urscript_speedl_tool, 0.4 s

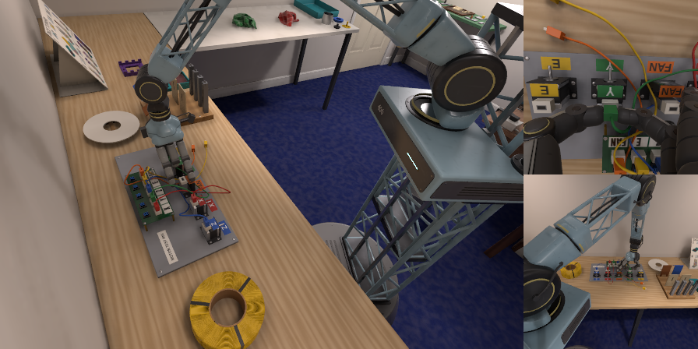R -219 693 698, 8 100 -1, 50 -5 -86, 12, tips 0 -19 156, 30 108 170, 0 16 158, -30 95 176. Base. Camera 762, 9 72 69, 99 -12 0

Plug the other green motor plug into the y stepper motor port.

speedl(in_tool([0.001, 0.001, -0.019, 0.00, 0.00, 0.00]), a=5)
rq_move(255)
set_thumb([0.000, 0.000, 0.000])
set_index([0.000, 0.000, 0.000])
set_middle([0.000, 0.000, 0.000])
set_ring([0.000, 0.000, 0.000])
set_base([0.000, 0.000, 0.000])
